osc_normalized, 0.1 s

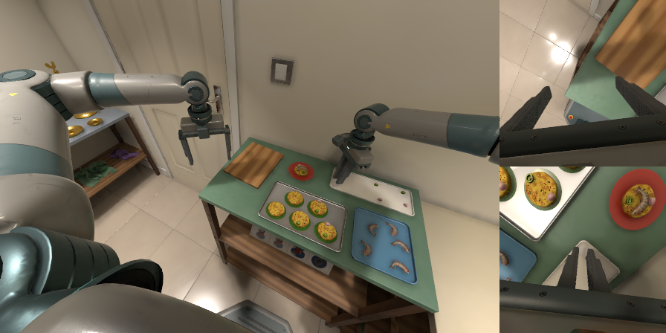R 681 -96 53, -2 1 -100, 87 49 -1, 16. L 518 368 122, 0 0 -100, 57 -82 0, 128. Base. Camera 130 35 578, 64 28 -71, 41 -91 0

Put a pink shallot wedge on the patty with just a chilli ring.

[0.007, -0.003, -0.006, 0.000, 0.000, 0.000, 0.74, 0.000, 0.000, 0.000, 0.000, 0.000, 0.000, -1.00, 0.000, 0.000, 0.000]
